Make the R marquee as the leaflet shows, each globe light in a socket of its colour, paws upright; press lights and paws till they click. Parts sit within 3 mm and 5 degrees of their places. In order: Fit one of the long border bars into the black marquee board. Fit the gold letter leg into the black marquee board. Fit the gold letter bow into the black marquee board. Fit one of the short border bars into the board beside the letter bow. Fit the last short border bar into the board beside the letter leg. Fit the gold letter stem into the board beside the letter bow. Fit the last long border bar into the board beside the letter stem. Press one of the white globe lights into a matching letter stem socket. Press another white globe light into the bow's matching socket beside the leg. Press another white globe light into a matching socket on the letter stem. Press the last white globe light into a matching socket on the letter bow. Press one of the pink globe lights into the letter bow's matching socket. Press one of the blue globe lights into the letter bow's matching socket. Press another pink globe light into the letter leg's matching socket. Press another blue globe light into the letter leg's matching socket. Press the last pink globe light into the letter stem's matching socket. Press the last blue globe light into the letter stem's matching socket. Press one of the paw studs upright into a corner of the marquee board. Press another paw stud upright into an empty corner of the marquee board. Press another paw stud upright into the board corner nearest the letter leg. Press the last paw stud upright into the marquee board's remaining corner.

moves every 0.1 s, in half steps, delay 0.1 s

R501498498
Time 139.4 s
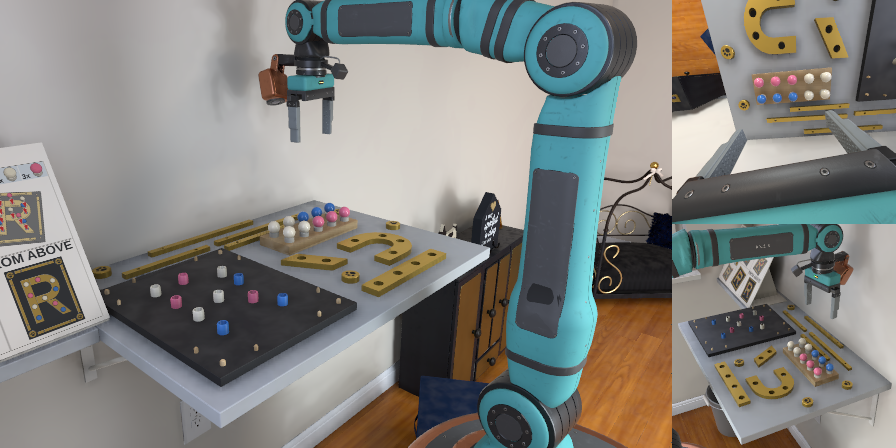C519 R489555548500600500447500415110

R501502498
R501508498500498500500
R495522502500486500500
R485538505500470500460
R473558513500446500460
R461574517500424500460
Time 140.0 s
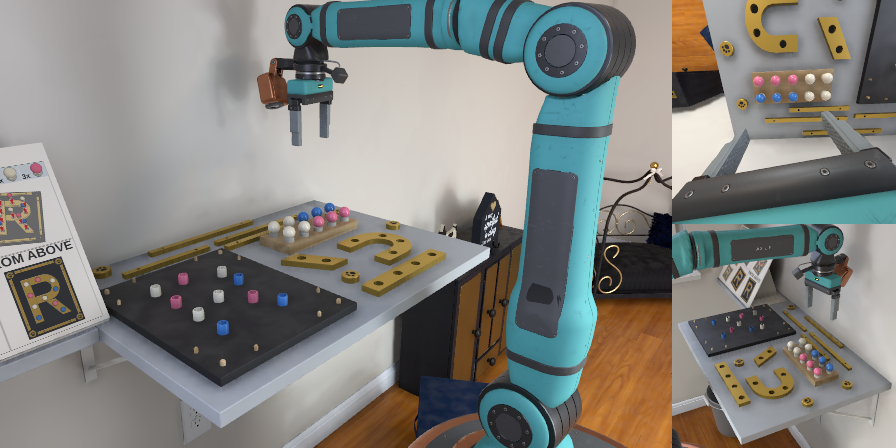C519 R488558548500600500452500412089

R454588523500408500460
R449598525500398500460
R447606524500394500479
R446608526499394502500
R447606524499396502500
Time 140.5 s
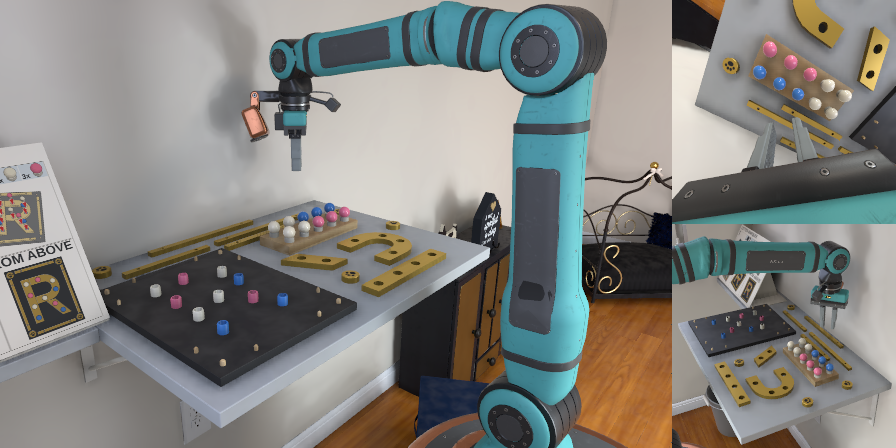C519 R479575553501600500511500401024

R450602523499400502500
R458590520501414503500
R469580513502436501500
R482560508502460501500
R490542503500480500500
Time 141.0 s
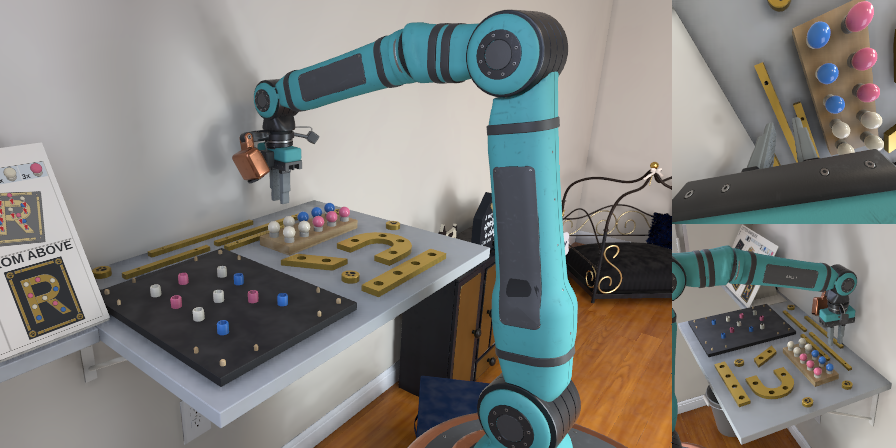C519 R470596557500600500568500427024

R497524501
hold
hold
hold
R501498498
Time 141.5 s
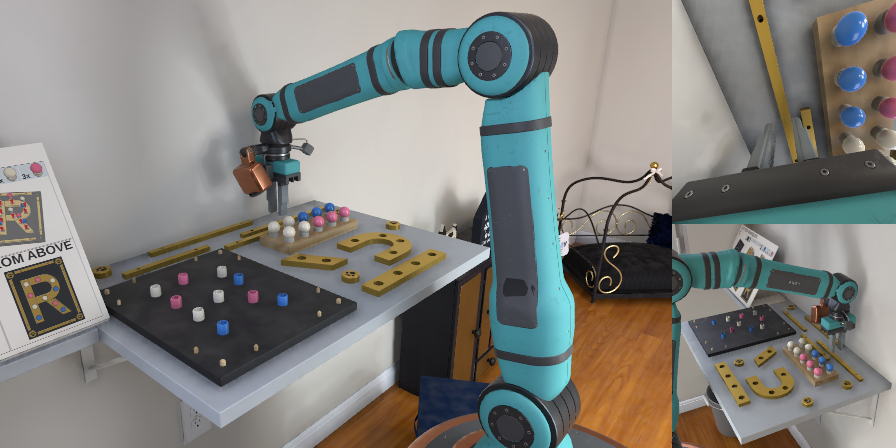C519 R468602558500600500575500434024

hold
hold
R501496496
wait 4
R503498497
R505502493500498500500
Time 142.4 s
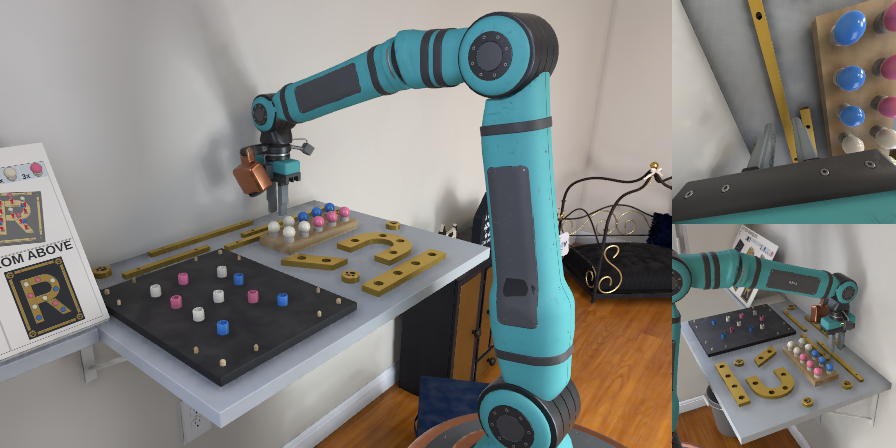C519 R468602557500600500575500433024

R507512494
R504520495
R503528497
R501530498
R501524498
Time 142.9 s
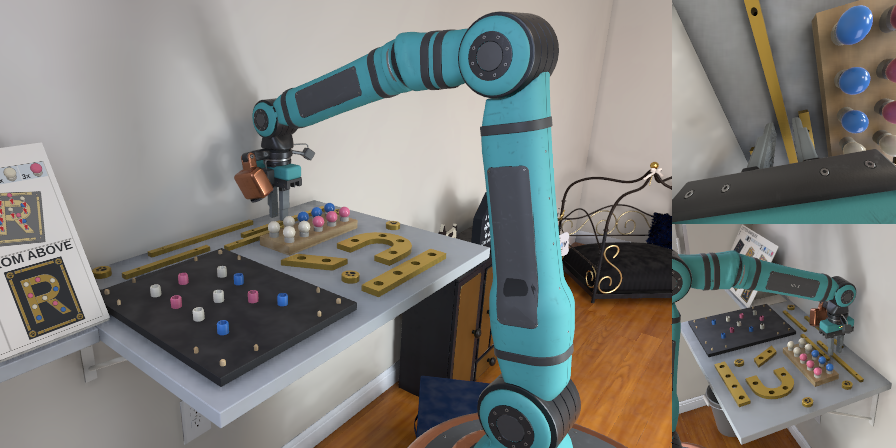C519 R469605557500600500575500434024

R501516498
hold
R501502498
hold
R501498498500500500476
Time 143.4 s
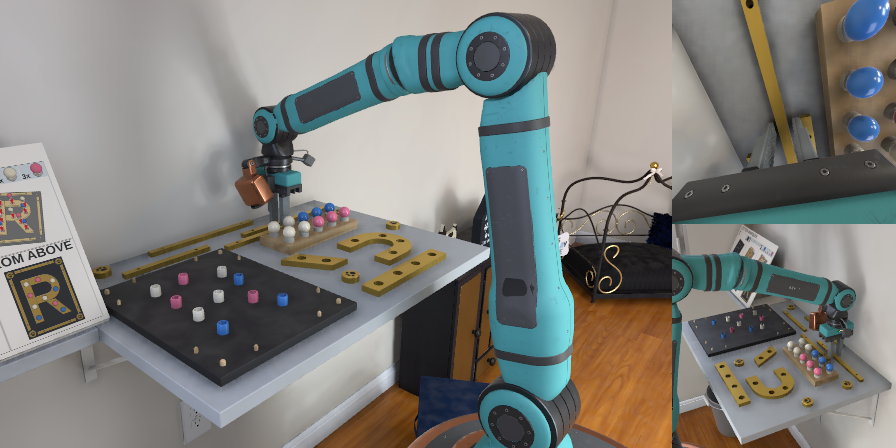C519 R469608557500600500575500434024

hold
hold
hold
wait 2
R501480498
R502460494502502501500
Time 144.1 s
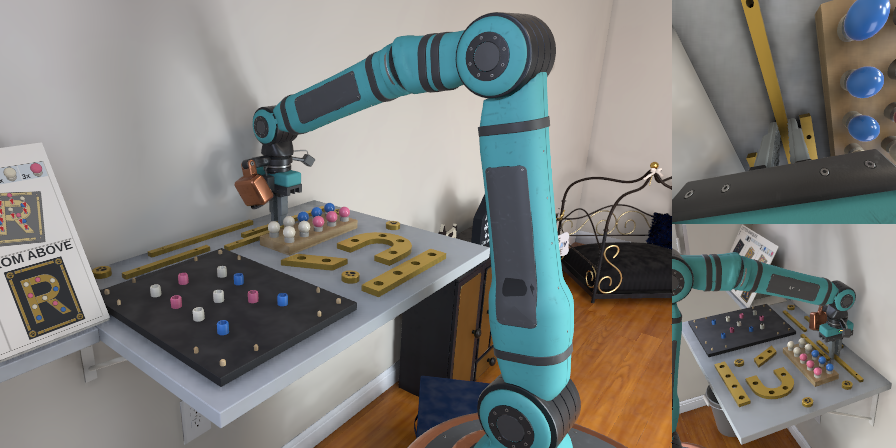C519 R469608557500600500575500434013

R505430476502512501500
R510412452500526500500
R516414412500546500500
R521432377500564500500
R526458349500578500500
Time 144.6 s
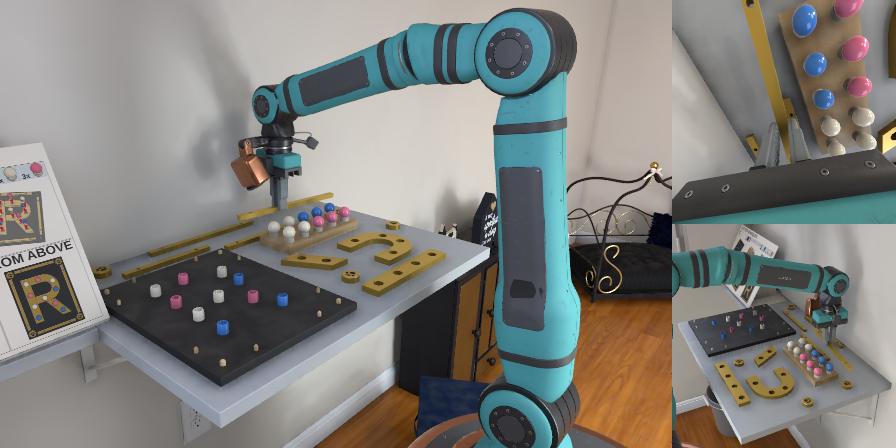C519 R471595548500600500564500423013

R530480335500586500500
R531492331499588502500
R532498330497590501500
R532498330497590501500
R532498330497590501500
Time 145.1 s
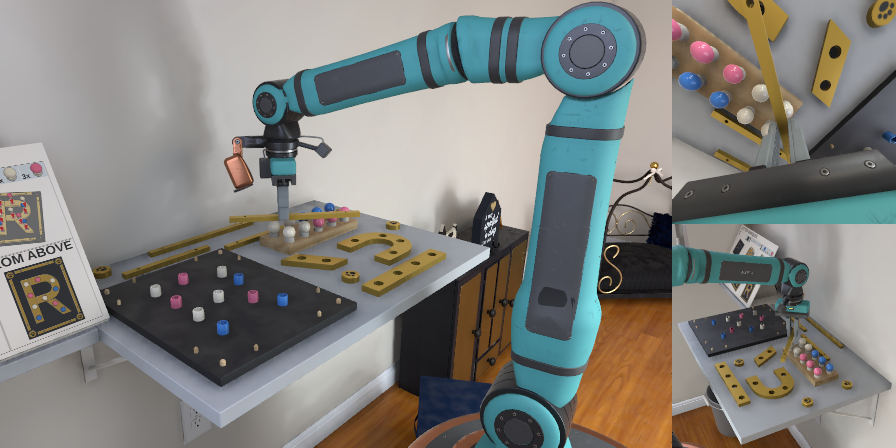C519 R476591516500600501510501400013

R532498330500590500500
R531498331500590500500
R529502341497584501500
R526508360497574501500
R519522398497554501500
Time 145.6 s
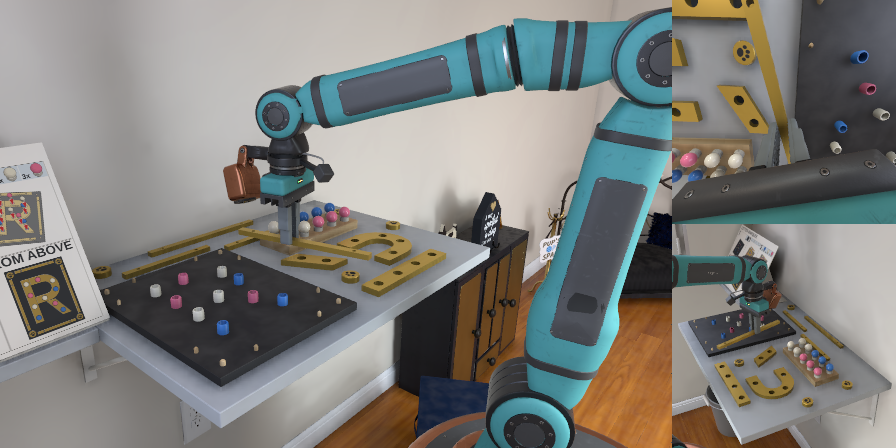C519 R482591483500600501451501413013

R513536434498534499500
R506542468
R503538486498508499500
R502524494
hold
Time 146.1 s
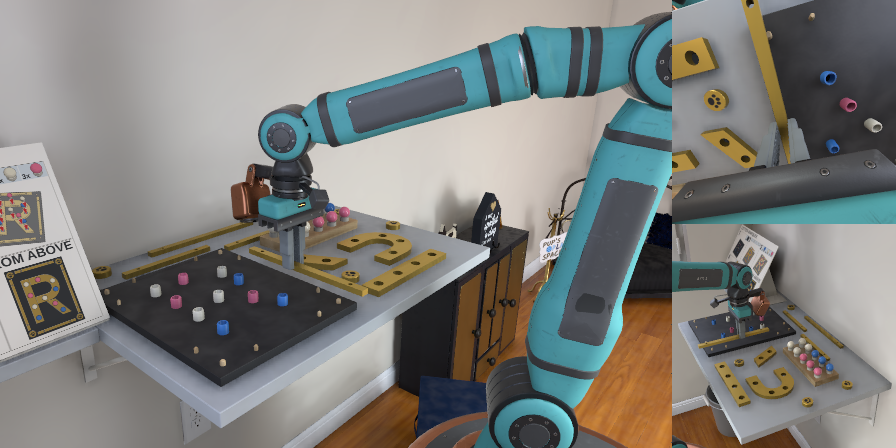C519 R484598472501600500434500425013

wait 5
R502498501
hold
hold
R502506501
R502512501
R502514501
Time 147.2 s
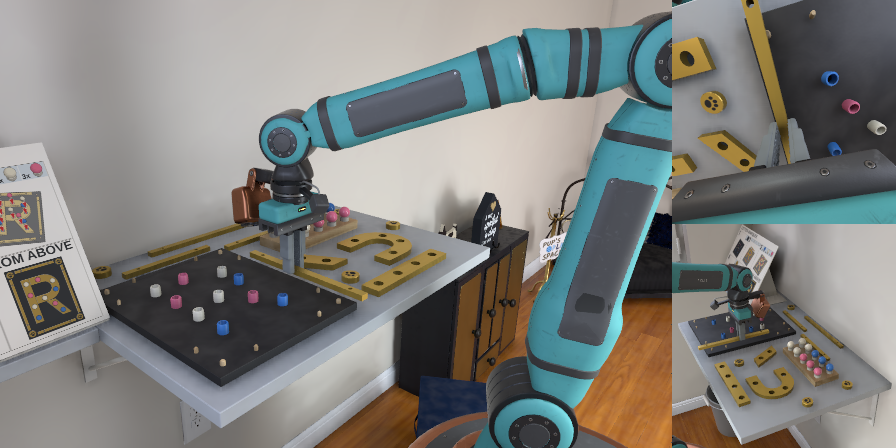C519 R484600472500600500434500425013

hold
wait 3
R501500498
R501500498500498500500
R501502498
R501504498
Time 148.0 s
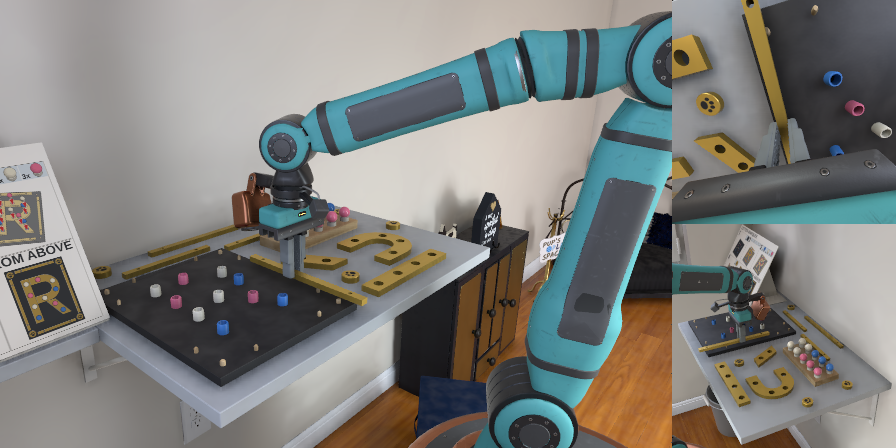C519 R484602472500600500434500425013

R501506498
R501508498
R503510499
R503512499
hold
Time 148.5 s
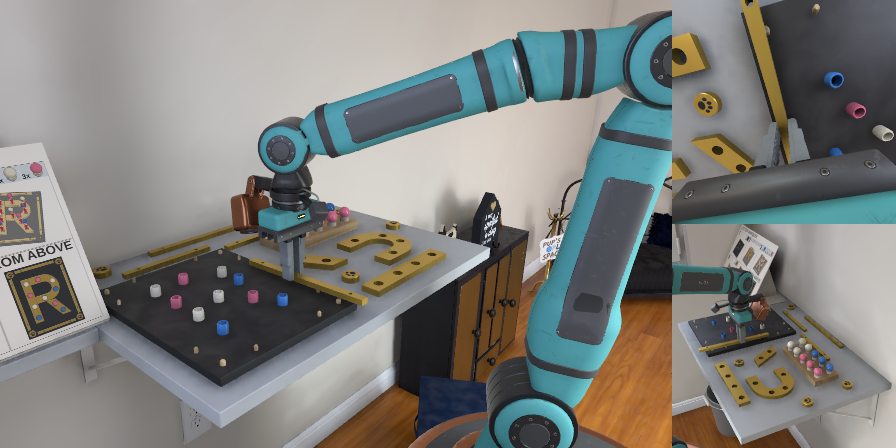C519 R484603472501600500435500424013

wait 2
R503500499
R503490499
R503476499
R503464499
hold
